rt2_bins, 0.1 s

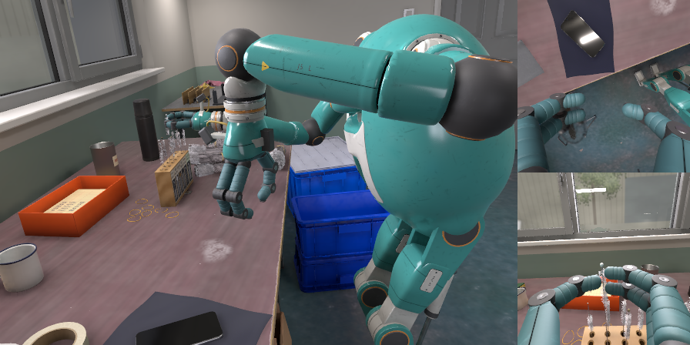R 674 -187 1016, 100 -8 6, -8 -100 0, 3, tips 0 -12 129, 12 9 130, -12 9 131. L 386 437 999, 2 -1 -100, -50 -87 0, 46, tips 0 32 130, 12 -31 131, -12 -31 131. Base. Camera 345 1010 1273, 5 -94 -35, -100 -2 -8

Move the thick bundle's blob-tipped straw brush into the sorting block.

0 129 128 120 128 129 128 255 128 128 128 128 128 128 128 128 128 128 128 128 128 128 128 163 128 128 128 128 128 128 128 128 128 128 128 128
